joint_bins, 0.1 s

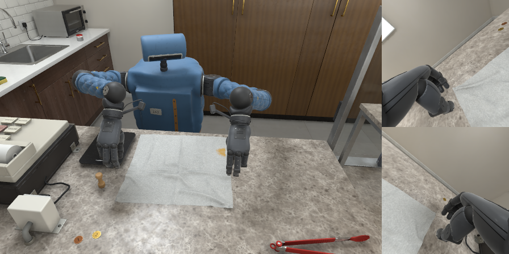R joints 129 10 -97 63 80 -74 55, 728 -43 1013, 5 0 -100, 100 0 5, 33, tips 17 21 124, 26 71 124, 6 71 125, -13 40 67. L joints 115 45 -72 74 71 -80 27, 723 333 1013, 6 0 -100, -100 0 -6, 32, tips 17 -22 124, 26 -70 124, 6 -70 124, -13 -40 66. Torso joints 181. Camera 1308 266 1552, -82 -9 -56, -11 99 0

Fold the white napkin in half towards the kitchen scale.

128 128 128 128 128 128 128 72 127 122 130 128 131 129 128 131 130 128 128 129 128 128 128 128 128 128 128 73 127 134 129 128 123 129 128 124 129 128 128 130 128
